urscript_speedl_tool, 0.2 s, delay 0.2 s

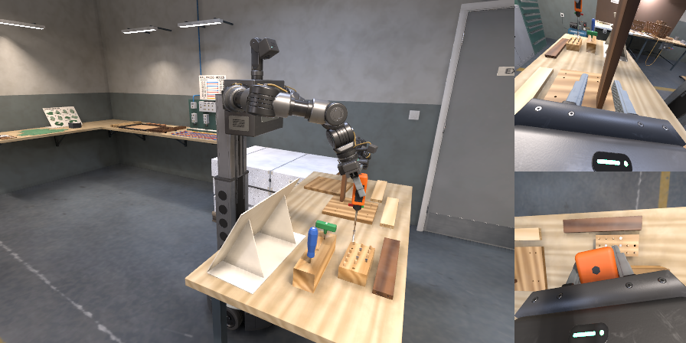R 367 357 921, 41 90 -13, -31 0 -95, 42. L 536 463 1501, -54 18 -83, -83 4 55, 44. Base. Camera 636, 0 30 95, 100 -1 0

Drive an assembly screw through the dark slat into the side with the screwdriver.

speedl(in_tool([0.000, 0.000, 0.000, 0.00, 0.00, 0.00]), a=5) # right
rq_move(181) # right
speedl(in_tool([-0.021, 0.031, 0.017, 0.09, 0.19, -0.05]), a=5) # left
rq_move(152) # left
set_base([0.000, 0.000, 0.00])
